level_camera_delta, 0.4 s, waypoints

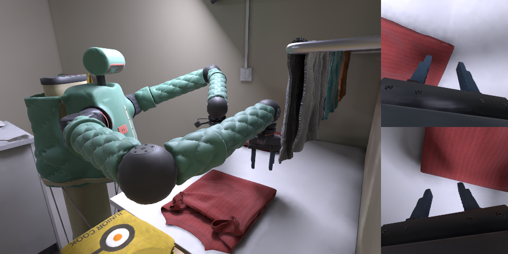R 253 383 730, -4 100 -1, -97 -4 22, 52. L 93 384 841, -4 100 -7, 55 8 83, 52. Base. Camera 1285, -1 29 96, 100 4 0

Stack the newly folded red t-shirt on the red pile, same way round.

R497523484499435508497 L508523491496507503497 B500500501
